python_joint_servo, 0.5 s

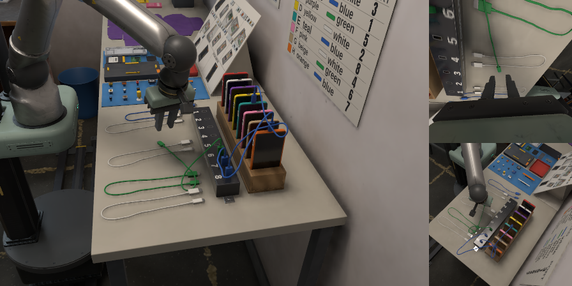R joints 50 30 9 86 2 81 -151, 411 -331 87, -14 27 -95, -94 -33 5, 23. Torso joints 361. Base. Camera 335 -1148 621, 20 78 -59, 97 -22 4
arm.servo_j([0.875, 0.521, 0.150, 1.506, 0.028, 1.411, -2.637])
arm.gripper.move(0.023)
torso.move(0.361)
base.move(0.000, 0.000, 0.000)

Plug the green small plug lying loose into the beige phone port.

arm.servo_j([0.932, 0.808, 0.205, 1.250, 0.128, 1.808, -2.753])
